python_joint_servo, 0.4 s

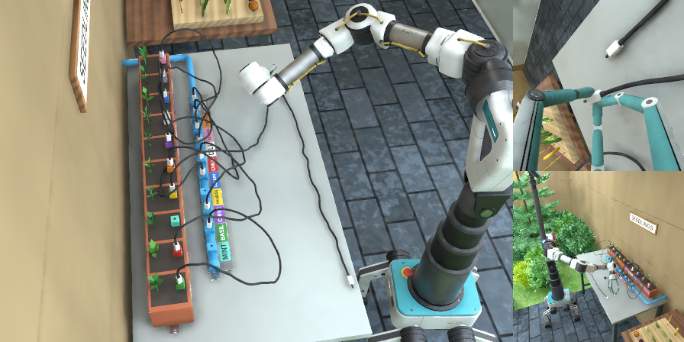R joints 81 46 -108 75 56 -97 -4, 606 -576 854, -14 -71 -69, 71 41 -57, 10, tips 0 -13 197, -6 7 193, -10 4 197. Torso joints 359. Base. Camera 643 979 2294, 0 -62 -78, -100 1 0
arm.servo_j([1.418, 0.809, -1.877, 1.313, 0.974, -1.694, -0.075])
arm.gripper.move(0.010)
arm.move_thumb(0.000, -0.013, 0.197)
arm.move_index(-0.006, 0.007, 0.193)
arm.move_middle(-0.010, 0.004, 0.197)
torso.move(0.359)
base.move(0.000, 0.000, 0.000)

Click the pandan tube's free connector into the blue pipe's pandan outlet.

arm.servo_j([1.424, 0.819, -1.866, 1.339, 0.980, -1.704, -0.058])
arm.gripper.move(0.042)
arm.move_thumb(0.000, 0.018, 0.184)
arm.move_index(-0.028, -0.016, 0.176)
arm.move_middle(0.029, -0.017, 0.174)
